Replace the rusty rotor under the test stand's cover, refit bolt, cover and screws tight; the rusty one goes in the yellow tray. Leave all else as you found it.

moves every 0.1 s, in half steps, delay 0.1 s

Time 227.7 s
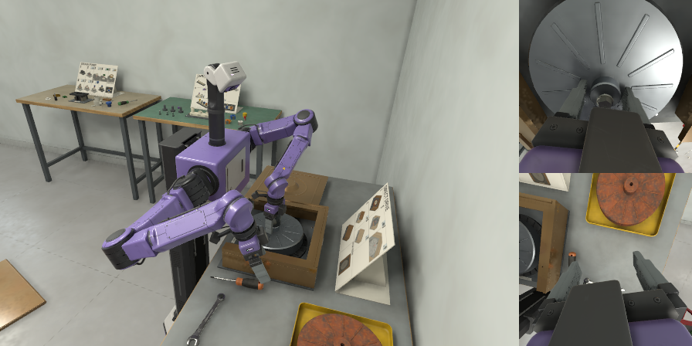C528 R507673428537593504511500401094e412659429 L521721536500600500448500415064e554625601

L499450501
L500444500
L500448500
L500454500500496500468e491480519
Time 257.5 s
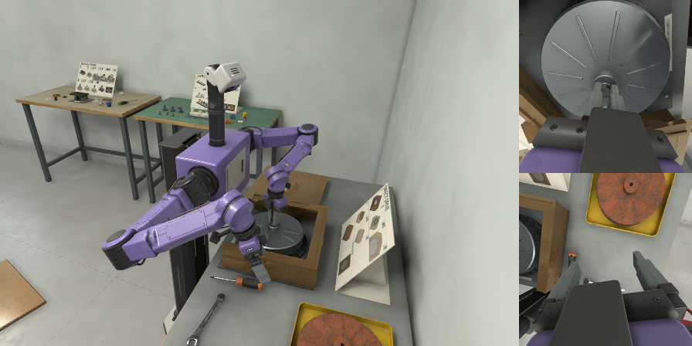C528 R507672428537593504511500401094e412659429 L521713536500600500441500581016e559644609

L500500500499652499500
L500500500499652499500e501556510
L500500500500652500500
L500500500500652500500e497558506
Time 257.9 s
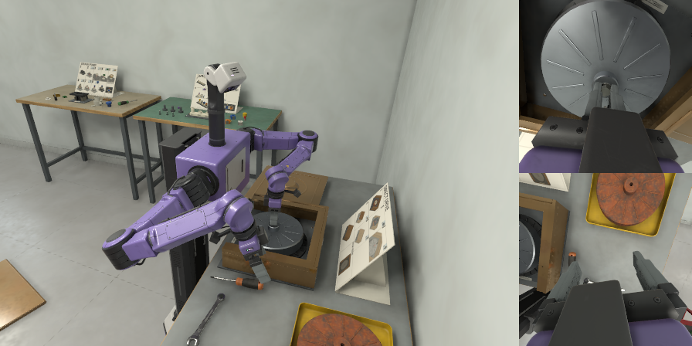C528 R507672428537593504511500401094e412659429 L521713536500600500519500598016e559652610

L501500501500650500500
L501500501499650501500e493556507
L501500501499652501500
L501500501500652500500e490554501
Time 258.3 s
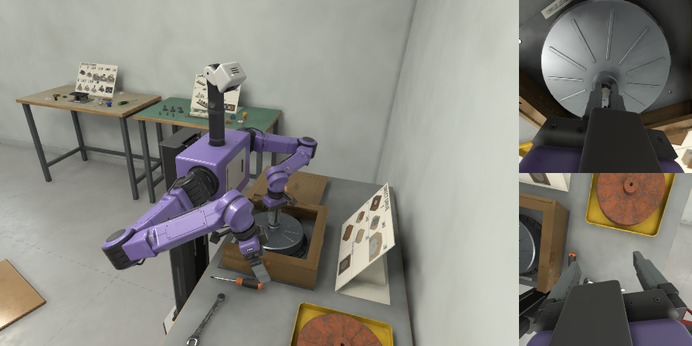C528 R507672428537593504511500401094e412659429 L521714536500600500585500553016e559661611

L501500501500652500500
L501500501500652500500e487556501
L501500501500652500500
L501500501500650500500e483556499
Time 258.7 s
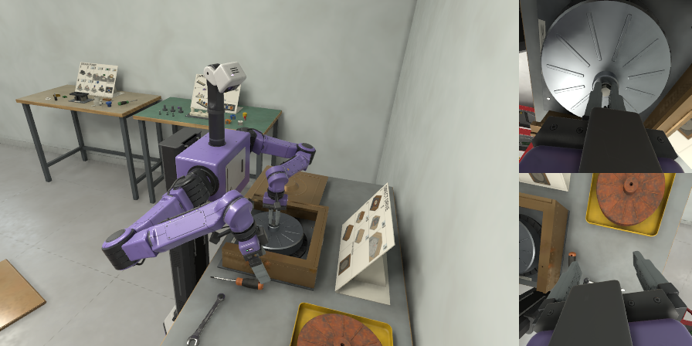C528 R507673428537593504511500401094e412659429 L521714536500600500593500463016e557671611

L501500501500638500500
L501500501500618500500
L501500501500582500500e487534498
L501500501500546500516
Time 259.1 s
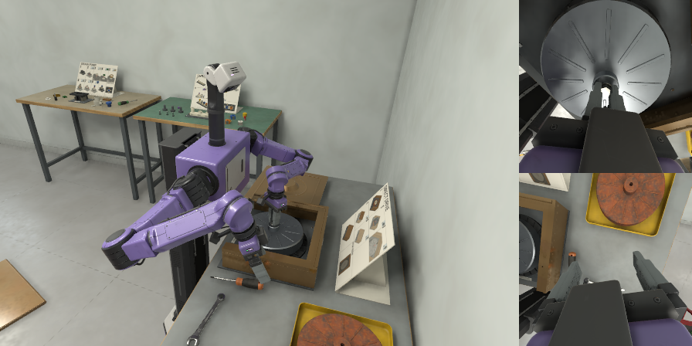C528 R507672428537593504511500401094e412659429 L521714536500600500551500414016e555677611

hold
hold
hold
hold
